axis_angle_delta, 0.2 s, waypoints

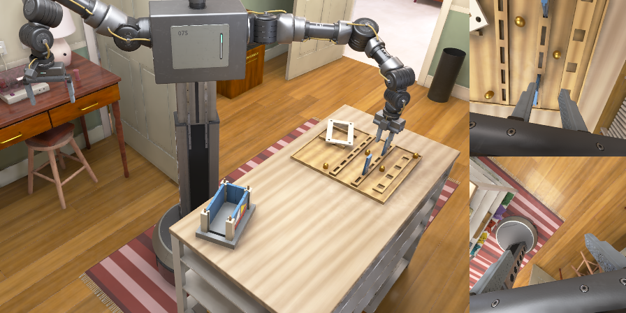R 344 -506 446, 0 0 -100, 0 -100 0, 110. L 356 715 170, 0 -1 -100, 83 55 0, 35. Base. Camera 1616 -162 1141, -78 16 -61, 18 98 3

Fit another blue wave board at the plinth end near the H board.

right position: 0.1 0.0 0.0
left position: -1.2 4.5 -0.1; rotation: 0.61 0.17 -0.77 0.6
base: 0.0 0.0 0.0
